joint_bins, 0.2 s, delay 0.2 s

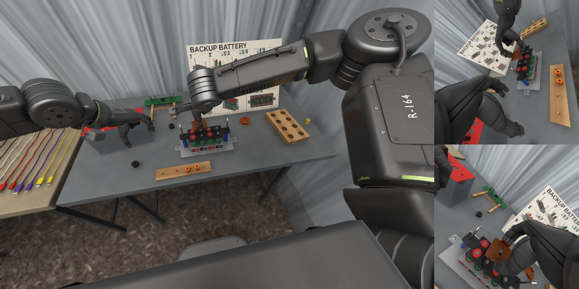R joints 111 25 -110 112 65 -69 90, 510 -23 144, 0 -1 -100, 100 8 -1, 41, tips 13 12 104, 20 65 106, 5 65 105, -8 35 51, -18 34 46. L joints 123 60 -123 124 90 -43 18, 464 160 157, 0 0 -100, -71 71 0, 68, tips 12 1 104, 20 -80 106, 5 -80 105, -9 -34 55, -18 -33 50. Torso joints 624. Base. Camera 127 -13 507, 59 -12 -80, -19 -98 0

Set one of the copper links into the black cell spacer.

127 127 127 127 127 128 129 83 128 128 128 128 128 128 128 128 128 128 128 128 128 128 128 128 128 128 128 128 128 128 216 128 128 128 128 128 128 128 128 128 128 128 128 128 128 128 128 128 128 128
